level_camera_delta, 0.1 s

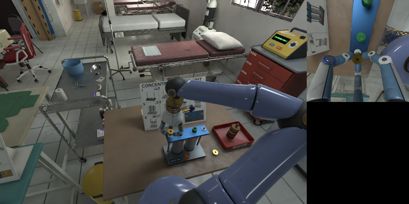R 79 546 381, 1 100 -1, -14 0 -99, 24, tips 0 -21 146, 17 10 146, -16 10 146. Base. Camera 760, 0 69 73, 100 0 0

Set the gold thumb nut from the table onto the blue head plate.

R500504500500500500485t500509496i487492494m513493494 B500500500
